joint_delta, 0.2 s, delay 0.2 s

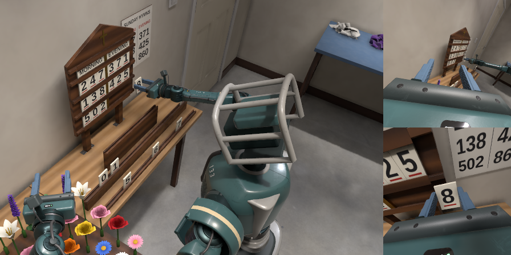R joints 57 57 -66 76 -9 -16 -94, 702 -418 236, 98 -1 -18, -1 -100 0, 49. L joints 103 97 -89 110 -18 37 -65, 461 335 478, 67 -74 -3, -74 -67 0, 62. Torso joints 361. Base. Camera -33 686 1212, 27 -68 -68, -87 -47 13

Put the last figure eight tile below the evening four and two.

R512488492482514502487494 L500499500499500501501500 B500500500
